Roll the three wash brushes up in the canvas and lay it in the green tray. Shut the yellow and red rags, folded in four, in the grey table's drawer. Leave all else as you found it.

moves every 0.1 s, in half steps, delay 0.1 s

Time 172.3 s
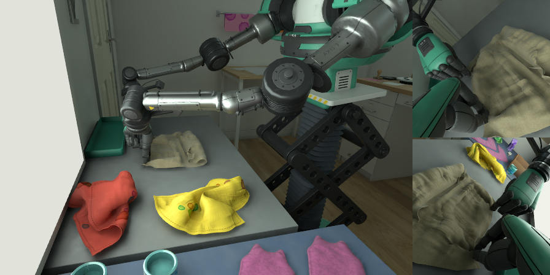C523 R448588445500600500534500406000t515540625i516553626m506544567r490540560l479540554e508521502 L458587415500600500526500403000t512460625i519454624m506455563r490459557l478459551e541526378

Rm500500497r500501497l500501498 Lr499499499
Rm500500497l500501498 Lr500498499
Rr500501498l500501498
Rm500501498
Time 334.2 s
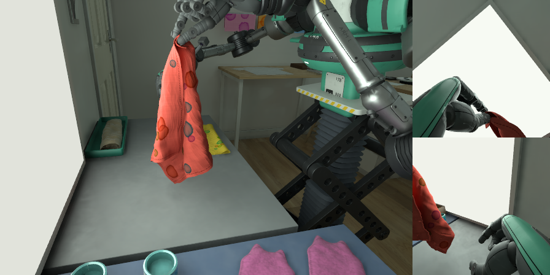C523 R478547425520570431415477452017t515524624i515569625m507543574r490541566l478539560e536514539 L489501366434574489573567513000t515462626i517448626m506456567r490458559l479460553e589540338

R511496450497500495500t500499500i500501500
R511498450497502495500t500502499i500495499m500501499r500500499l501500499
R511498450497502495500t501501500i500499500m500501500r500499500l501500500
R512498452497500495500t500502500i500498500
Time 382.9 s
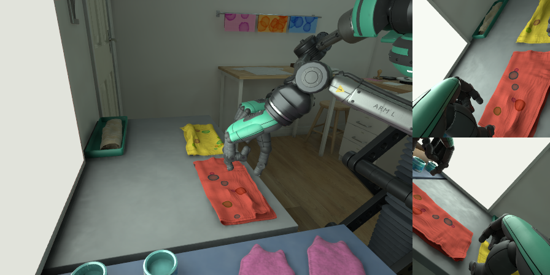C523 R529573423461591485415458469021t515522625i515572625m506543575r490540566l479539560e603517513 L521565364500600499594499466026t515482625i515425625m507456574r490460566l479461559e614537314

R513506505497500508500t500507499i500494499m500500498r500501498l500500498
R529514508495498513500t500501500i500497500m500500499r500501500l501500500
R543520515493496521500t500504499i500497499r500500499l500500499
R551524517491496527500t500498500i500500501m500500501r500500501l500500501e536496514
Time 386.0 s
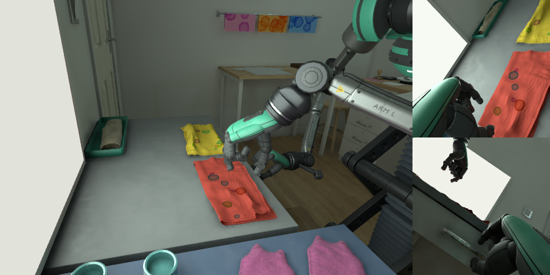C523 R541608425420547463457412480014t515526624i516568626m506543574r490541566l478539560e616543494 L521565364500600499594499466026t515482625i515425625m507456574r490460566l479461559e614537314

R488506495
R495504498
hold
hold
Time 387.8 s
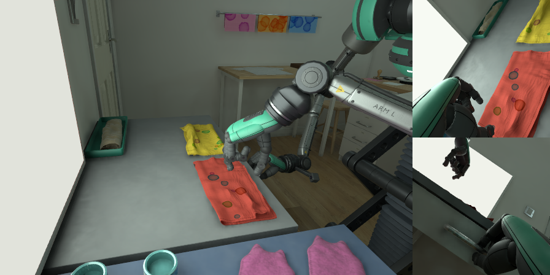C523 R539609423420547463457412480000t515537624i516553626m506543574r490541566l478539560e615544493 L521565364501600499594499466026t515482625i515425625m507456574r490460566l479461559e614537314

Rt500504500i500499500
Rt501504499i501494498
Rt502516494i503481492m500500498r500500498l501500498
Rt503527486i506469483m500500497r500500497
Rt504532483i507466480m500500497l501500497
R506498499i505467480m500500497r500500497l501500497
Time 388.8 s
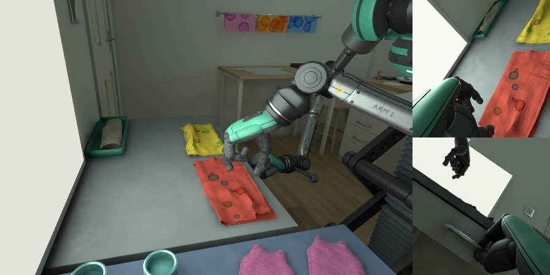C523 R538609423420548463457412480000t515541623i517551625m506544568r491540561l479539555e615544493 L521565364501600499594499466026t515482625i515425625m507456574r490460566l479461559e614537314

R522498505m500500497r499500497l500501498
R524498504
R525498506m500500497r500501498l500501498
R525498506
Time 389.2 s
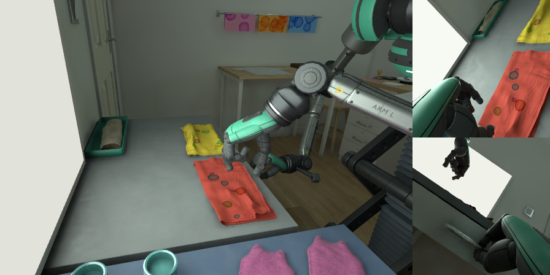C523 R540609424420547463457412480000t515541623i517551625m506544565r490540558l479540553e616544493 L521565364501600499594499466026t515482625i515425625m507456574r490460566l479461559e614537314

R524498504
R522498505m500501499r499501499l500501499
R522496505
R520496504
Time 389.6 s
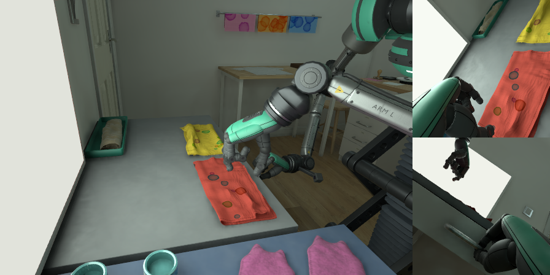C523 R542609424420548463457412480000t515541623i517551625m506544563r490541557l478541552e617543494 L521565364501600499594499466026t515482625i515425625m507456574r490460566l479461559e614537314

R517498503r500501499
hold
hold
R517496503
R522496505
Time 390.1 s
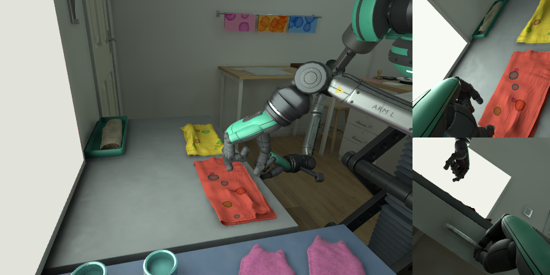C523 R543609425420547463457412480000t515541623i517551625m506545563r490542556l478541551e618543494 L521565364501600499594499466026t515482625i515425625m507456574r490460566l479461559e614537314

R529498506
R535498507
R539496507
R541496507
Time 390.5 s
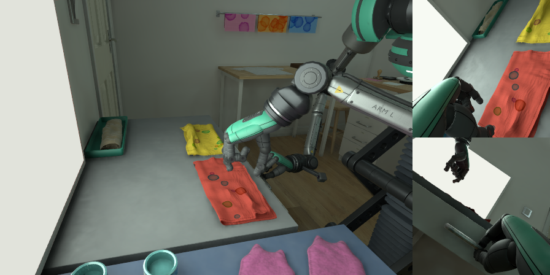C523 R547609426420548463457412480000t515541623i517551625m506545563r490542556l478541551e619542496 L521565364501600499594499466026t515482625i515425625m507456574r490460566l479461559e614537314

R542496508
R542496508
R541496507
R541496507
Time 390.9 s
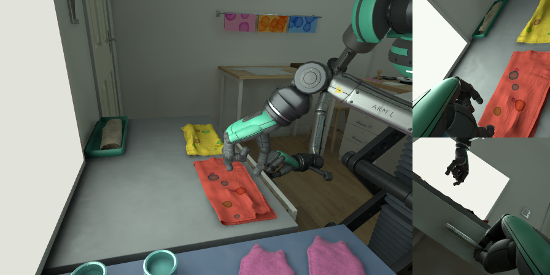C523 R552609427420548463457412480000t515541623i517551625m506545563r490542556l478541551e622541497 L521565364501600499594499466026t515482625i515425625m507456574r490460566l479461559e614537314

R541496507
R541496507
R541496507
R544496508
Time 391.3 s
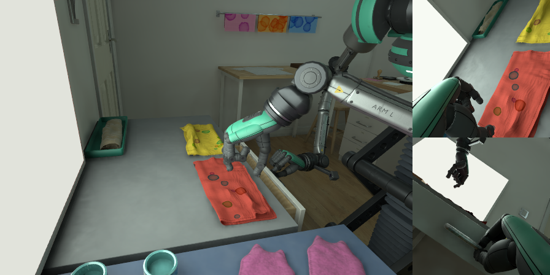C523 R558609428420548463457412480000t515541623i517551625m506545563r490542556l478541551e624541499 L521565364501600499594499466026t515482625i515425625m507456574r490460566l479461559e614537314

R544496508
R543496506
R541496507
R541496507
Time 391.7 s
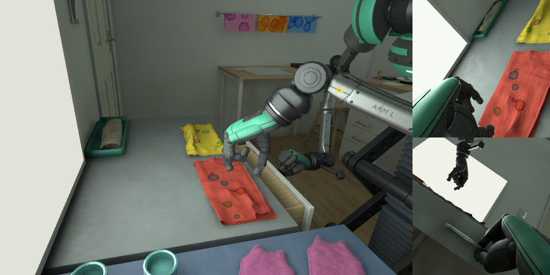C523 R564609430420548463457412480000t515541623i517551625m506545563r490542556l478541551e626540500 L521565364501600499594499466026t515482625i515425625m507456574r490460566l479461559e614537314

R543496506
R543496506
R543496506
R543496506
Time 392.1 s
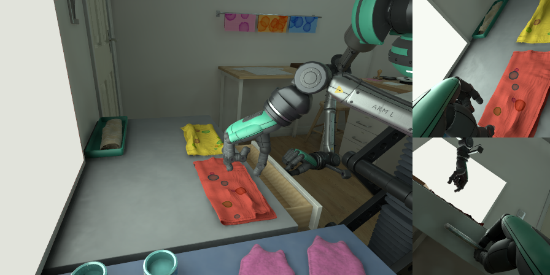C523 R569609431420547463457412480000t515541623i517551625m506545563r490542556l478541551e628539501 L521565364501600499594499466026t515482625i515425625m507456574r490460566l479461559e614537314

R543496506
R543496506499498503500
R543496506
R543496506
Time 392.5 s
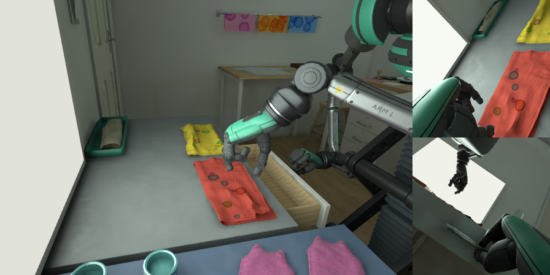C523 R575609432420546463458411480000t515541623i517551625m506545563r490542556l478541551e630538501 L521565364501600499594499466026t515482625i515425625m507456574r490460566l479461559e614537314

R542496504t506529485r500501500
R539496503
R535496503
R530496501
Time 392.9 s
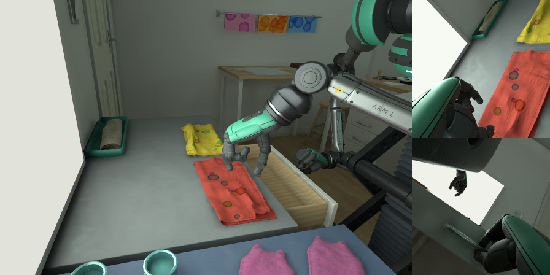C523 R580609434419546463458411480000t515541623i517551625m506545563r490543556l478541551e631538502 L521565364501600499594499466026t515482625i515425625m507456574r490460566l479461559e614537314

hold
hold
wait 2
R517496498
R520496499
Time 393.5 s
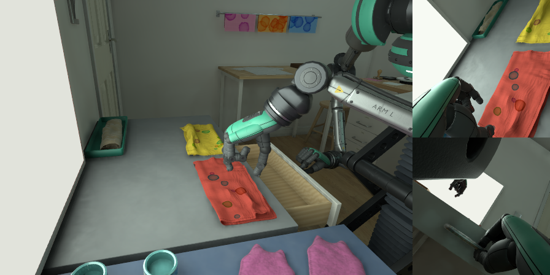C523 R581609434419546463458411480000t515541623i517551625m506545563r490543556l478541551e632538502 L521565364501600499594499466026t515482625i515425625m507456574r490460566l479461559e614537314

R524496499
R525496501
R525496501
R525496501
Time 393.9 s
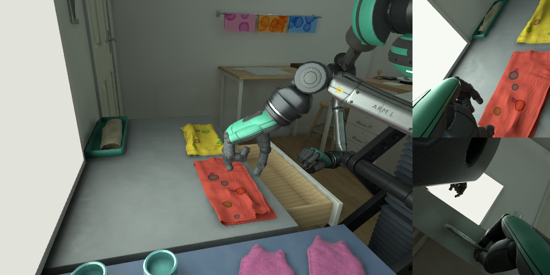C523 R583609434419546463458411480000t515541623i517551625m506545563r490543556l478541551e632538502 L521565364501600499594499466026t515482625i515425625m507456574r490460566l479461559e614537314

R527496500
R527496500499498498500
R527496500
R525496501
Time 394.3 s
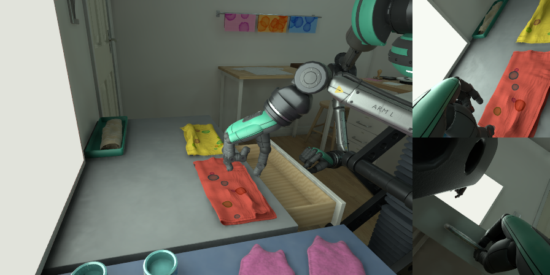C523 R585609435420547463458412480000t515541623i517551625m506545563r490543556l478541551e633537502 L521565364501600499594499466026t515482625i515425625m507456574r490460566l479461559e614537314

R525496501
R525496501
R527496500
R525496501
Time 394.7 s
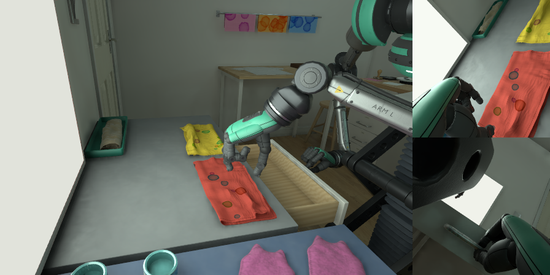C523 R587609435420547463458412480000t515541623i517551625m506545563r490543556l478541551e633537502 L521565364501600499594499466026t515482625i515425625m507456574r490460566l479461559e614537314

R525496501
R525496501
hold
R518496500
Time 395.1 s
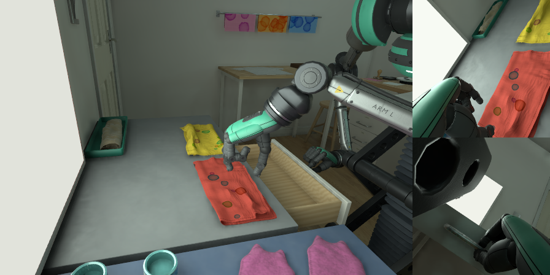C523 R589609436420547463458412480000t515541623i517551625m506545563r490543556l478541551e634537503 L521565364501600499594499466026t515482625i515425625m507456574r490460566l479461559e614537314

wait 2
Rt502516493i503482492
R514496497t499500500i500499500
R513496498t500499500i500501500
Rt500499500
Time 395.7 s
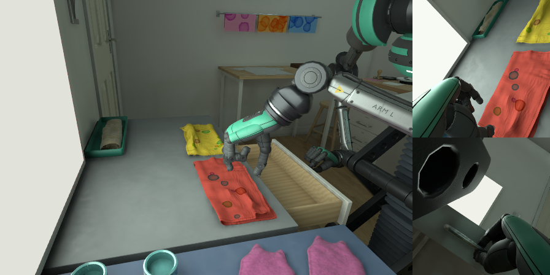C523 R590609436420547462458412481000t514539624i517554626m506545563r490543556l478541551e634537503 L521565364501600499594499466026t515482625i515425625m507456574r490460566l479461559e614537314

R509498500502500499500t501499500i500500499
Rt501499500i500500499
Rt501492500i499508499m500500502r500498503l500499501
Rt501486499i499513498m500499507r500497504l501498505
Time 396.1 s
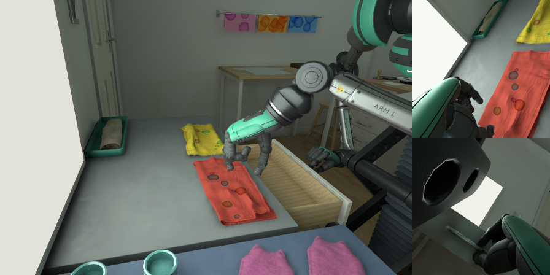C523 R591609436420547463457412480000t515536624i516558626m506545563r490543557l478541551e635537503 L521565364501600499594499466026t515482625i515425625m507456574r490460566l479461559e614537314

Rt500489500i498514498m500500505r500498506l500499504
Rt500495500i499507500m500500503l500499503
Ri500500501m500499504r500500503l500500502
Rr500500502
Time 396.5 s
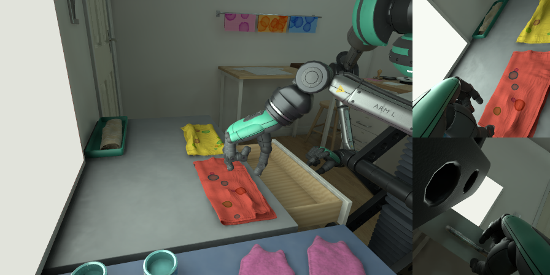C523 R591609436420547463457412480016t515526624i515570625m506544569r490540562l478540556e635536503 L521565364501600499594499466026t515482625i515425625m507456574r490460566l479461559e614537314

Rm500499504r500500502l501500502
Rr500500502
Rm500501502r500500502l500500502
Rr500500502l500500502
hold
R501498502
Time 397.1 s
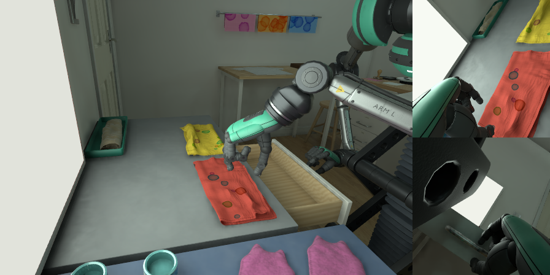C523 R591609436420547463457412480015t515526624i515568625m507543574r490540566l478539559e634536503 L521565364501600499594499466026t515482625i515425625m507456574r490460566l479461559e614537314

R505494506
R513488514t500496500i500504500
R520478523
R522466527499500498500 L499500503500504500500
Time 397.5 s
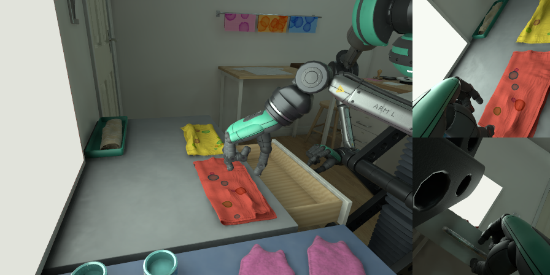C523 R593606438420547463457412480019t515523624i516570625m507544574r490540566l478539559e635534505 L521565364501600499594499466026t515482625i515425625m507456574r490460566l479461559e614537314

R511452528502500495500 L499500507500508500500
R501444524504500494500 L498500510500514500500
R493440521504500494500 L496500511501516502500
R490438520503500492500 L496500511503516501500
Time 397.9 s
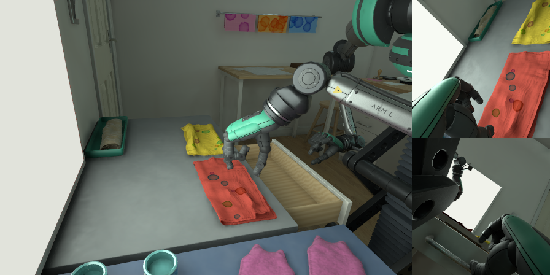C523 R594594444423552464453415478020t515522624i516572625m507544574r490540566l478539559e632523514 L521565366500600500590500457026t515482625i515425625m507456574r490460566l479461559e613536314

R487436520503500492500 L497500512502516499500
R485438519503500492500t500496500i500504500 L497500512500516500500
R477444516505500491500 L497500512500516500500
R465452510507500488500 L497500512500516500500
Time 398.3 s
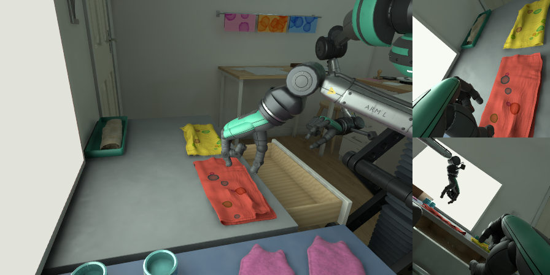C523 R591583448426558465447419475024t515520624i515574625m506544574r490540566l478539559e624509521 L520566369501600500585500448026t515482625i515425625m507456574r490460566l479461559e611536315

R452462506509500482500 L497500512501518502500
R441468502510500480500 L497502512501518502500
R437472498511502477500 L499504512500516500500
R437472498511502477500 L499502512500516500500
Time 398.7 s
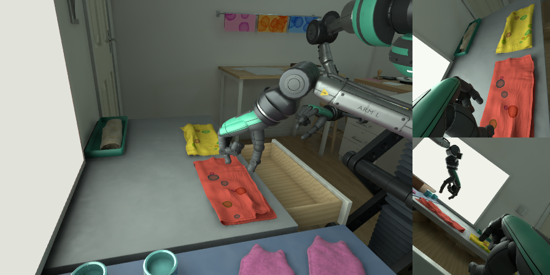C523 R578576449438573471434431470026t515518624i515575625m506544574r490540566l478539559e613495523 L520566372500600500577500436026t515482625i515425625m507456574r490460566l479461559e609535316

R437472498511500477500 L497502512500516500500
R437472498511500477500 L497500512500518500500
R437474498511500477500 L497502512500518500500
R437474498511500477500 L499502512500516500500
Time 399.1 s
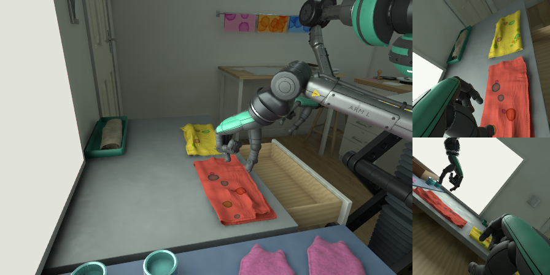C523 R567571449450583476425444465026t515518624i515575625m506544574r490540566l478539559e604479522 L519567374500600500570500428026t515482625i515425625m507456574r490460566l479461559e607533317

R435472499512500479500 L499502512502516499500
R437472499512500479500 L497500512502518499500
R440476500513500476500 L497502512500518500500
R445478502512498479500 L499502512500516500500
